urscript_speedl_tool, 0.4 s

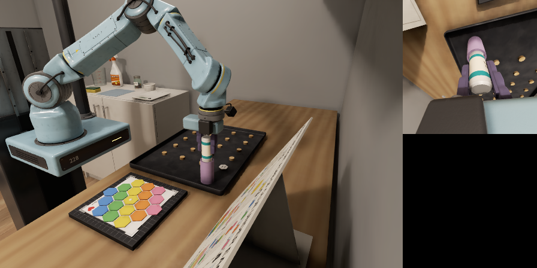R 23 291 584, 1 100 0, -88 1 48, 28. Base. Camera 1184, -1 39 92, 100 2 0

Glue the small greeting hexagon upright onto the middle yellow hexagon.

speedl(in_tool([0.000, -0.003, 0.000, 0.00, 0.00, 0.00]), a=5)
rq_move(112)
set_base([0.000, 0.000, 0.000])
